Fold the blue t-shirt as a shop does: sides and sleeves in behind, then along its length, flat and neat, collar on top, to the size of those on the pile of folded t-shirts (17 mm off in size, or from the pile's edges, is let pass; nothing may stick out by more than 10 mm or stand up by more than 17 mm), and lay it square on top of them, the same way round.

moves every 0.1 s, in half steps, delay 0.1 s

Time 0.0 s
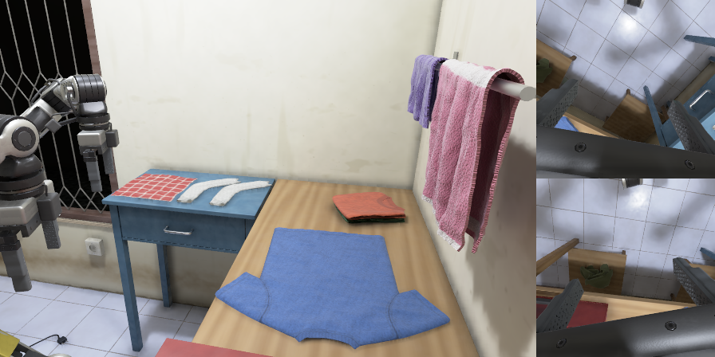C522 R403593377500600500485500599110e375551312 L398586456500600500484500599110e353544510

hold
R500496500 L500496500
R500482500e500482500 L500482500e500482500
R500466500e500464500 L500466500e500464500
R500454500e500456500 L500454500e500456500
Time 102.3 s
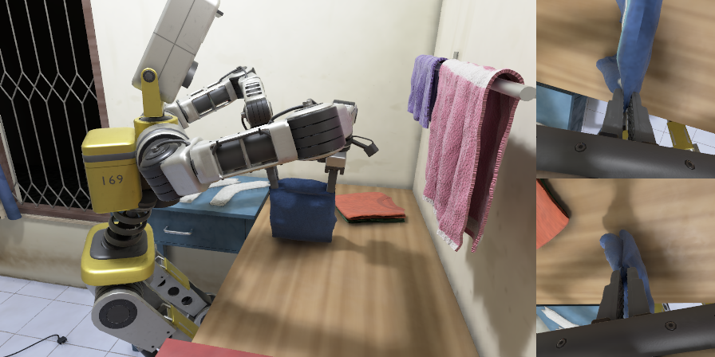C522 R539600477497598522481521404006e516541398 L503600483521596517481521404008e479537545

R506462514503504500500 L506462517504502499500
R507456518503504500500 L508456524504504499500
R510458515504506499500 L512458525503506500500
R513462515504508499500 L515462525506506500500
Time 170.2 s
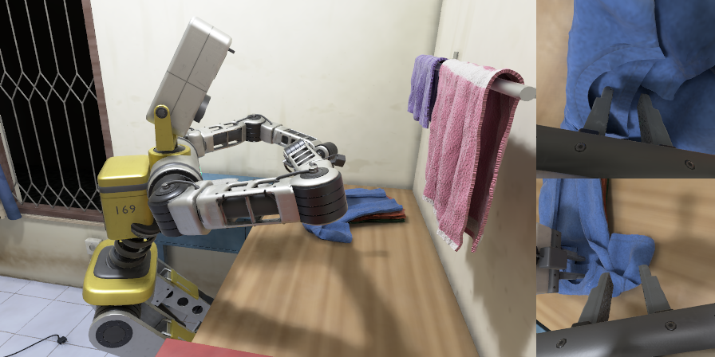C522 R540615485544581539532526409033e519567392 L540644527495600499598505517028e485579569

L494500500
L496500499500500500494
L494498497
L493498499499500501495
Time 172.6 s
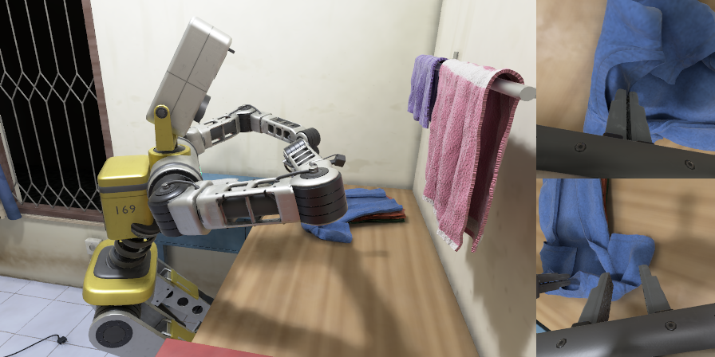C522 R540615485544581539532526409033e519567392 L532631526510599502598489516002e477572576

L466482495503504486500
L466488495501502487500
L467496494503502486500
L467504494504504484500
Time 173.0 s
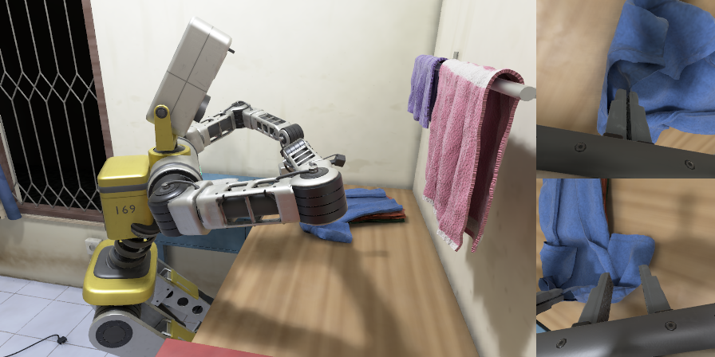C522 R540615486544581539532526409033e519567392 L525627525521598504597479513002e472569580

L466510495504504484500
L467514496504502484500e482496513
L469516495504502484500
L470518496504504484500
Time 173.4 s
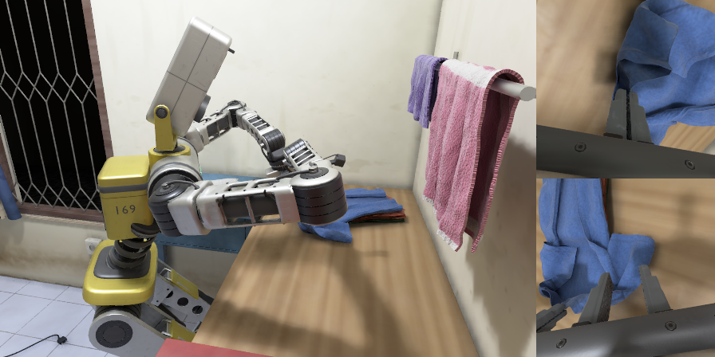C522 R540615485544581539532526409033e519567392 L518630523533594506594466510002e468569583

L474520498503504486500e493542513
L479520496504504487500e500584514
Re499494499 L482524499504502487500e497602511
L483526500503502486500e490592507
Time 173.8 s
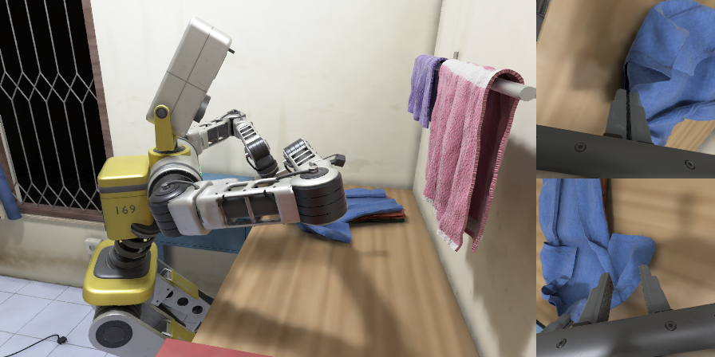C522 R540615485544581539532526409033e519567392 L512634522543590508590456506002e466578586

L484526499503502486500e489574503
L489526497504502487500e492558500
L493516499e494534500
hold
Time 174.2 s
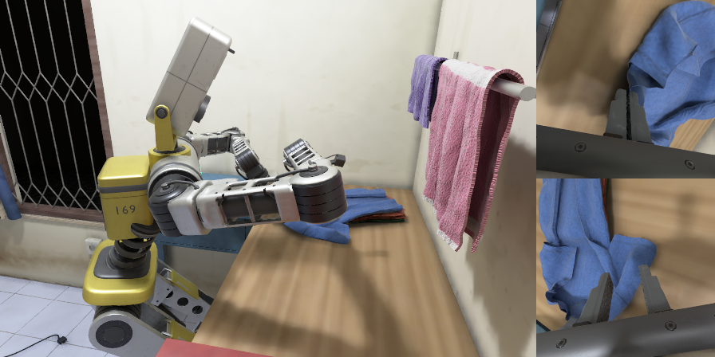C522 R540615486544581539532526409033e518567392 L509640522551585509585448504002e464595587

hold
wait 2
L499504499500502503500
L496510499502504507500
L494510500503506508500
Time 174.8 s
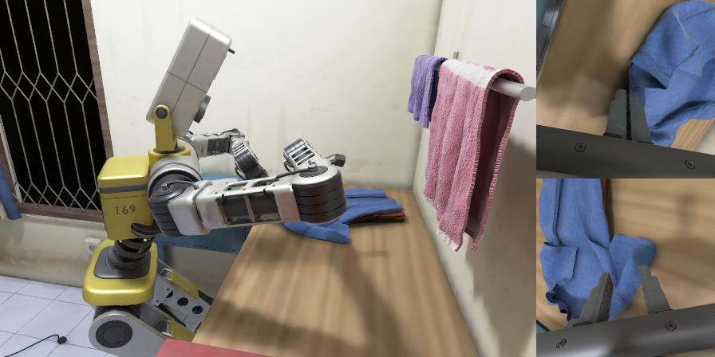C522 R540615485544581539532526409033e518567392 L509640522551586509586449504002e464597587

L493508499502506510500
L493508499502506510500
L493506499500506508510
L493504499500504506508
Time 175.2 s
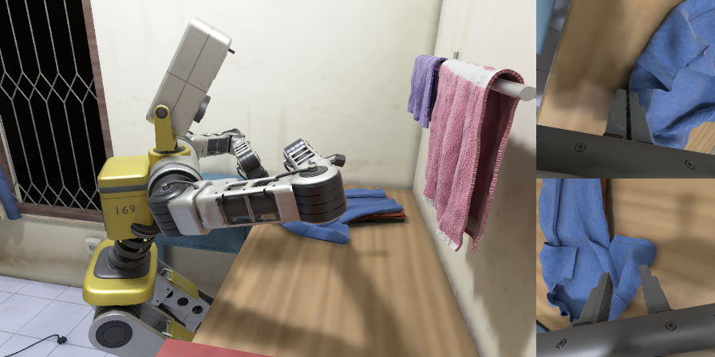C522 R540615485544581539532526409033e518567392 L507642522545589508589455499002e464597587

L492504500501500504508
L489504500500500503500
L487502499499500504509
L489502500
